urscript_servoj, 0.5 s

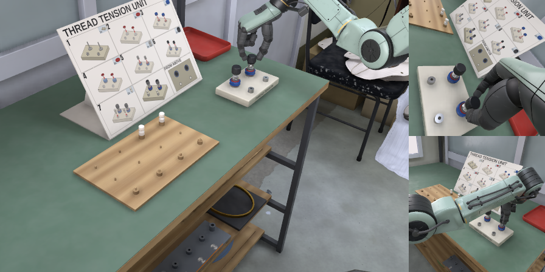R joints 20 28 80 34 -91 -61, 679 -87 94, 0 0 -100, 68 73 0, 15, tips 20 32 149, 21 78 150, 8 54 84, -13 50 74. Torso joints 761. Camera 4 1029 721, 48 -64 -59, -77 -63 6
servoj([0.3440, 0.4944, 1.3885, 0.5847, -1.5908, -1.0609])
rq_move(221)
set_thumb([0.020, 0.032, 0.149])
set_index([0.021, 0.078, 0.150])
set_middle([0.008, 0.054, 0.084])
set_ring([-0.013, 0.050, 0.074])
set_torso([0.761])

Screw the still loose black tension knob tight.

servoj([0.3434, 0.4940, 1.3904, 0.5835, -1.5913, -1.0596])
rq_move(244)
set_thumb([0.001, 0.040, 0.149])
set_index([0.040, 0.071, 0.150])
